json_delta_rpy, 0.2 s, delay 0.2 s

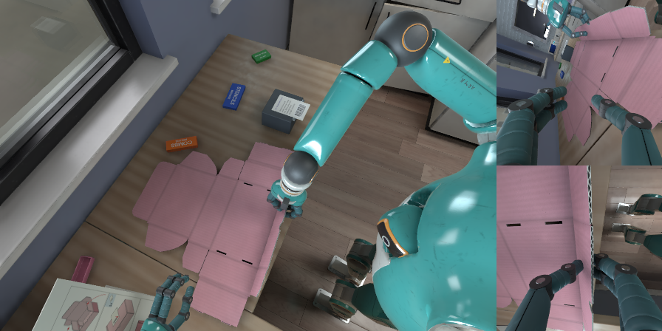R 408 65 73, 8 9 -99, -98 -17 -10, 1, tips 0 -2 144, 12 13 147, -12 20 145. L 505 369 129, 17 -93 -33, -40 24 -88, 36, tips 0 27 145, 12 -26 146, -12 -25 147. Base. Camera 326 319 824, 28 -38 -88, -85 -52 -4

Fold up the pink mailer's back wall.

{"right": {"position": {"x": -1.0, "y": 0.5, "z": 43.5}, "rotation": {"roll": -1.3, "pitch": 7.7, "yaw": 0.7}, "grip": 0.00, "index": {"index_x": 0.0, "index_y": -1.7, "index_z": -0.6}}, "left": {"position": {"x": 1.9, "y": -3.7, "z": -7.1}, "rotation": {"roll": -0.4, "pitch": 0.4, "yaw": 0.1}}}
